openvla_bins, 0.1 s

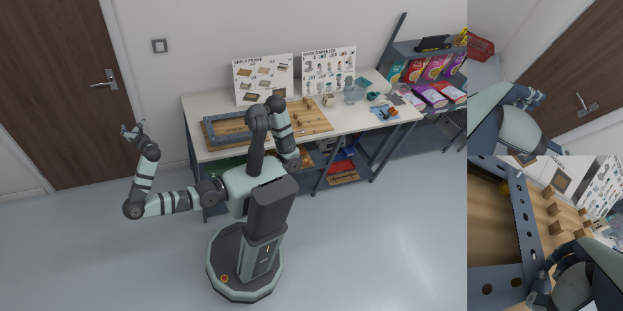R 176 -148 1685, -4 64 77, 57 -62 55, 8, tips 14 24 90, 16 53 92, 6 37 60, -8 34 53. L -449 -142 1260, -8 -74 67, 95 -26 -17, 81, tips 13 10 103, 18 -89 104, 3 -89 105, -11 -90 102. Base. Camera 2081, 4 -64 -77

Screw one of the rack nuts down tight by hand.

128 128 128 128 128 128 17 126 129 128 130 127 128 128 128 128 128 128 128 128 128 128 128 128 128 255 128 128 128 128 128 128 128 128 128 128 128 128 128 128 128
